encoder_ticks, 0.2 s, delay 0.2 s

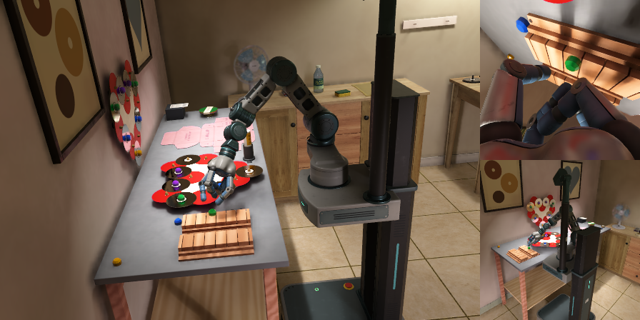R joints 92 -100 26 116 -32 2 -121, 497 70 85, 41 58 -70, -78 62 6, 46, tips 0 -32 157, -23 0 98, 0 33 157, 13 0 133. Torso joints 582. Base. Camera 390 1329 793, -1 -91 -41, -100 5 -9
3099,912,2347,3370,1688,2076,671,46,0,-32,157,-23,0,98,0,33,157,13,0,133,582,0,0,2048

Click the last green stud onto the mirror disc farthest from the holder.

2918,911,2302,3267,1927,2399,930,42,0,-30,157,26,0,154,0,31,157,-31,0,157,582,0,0,2048
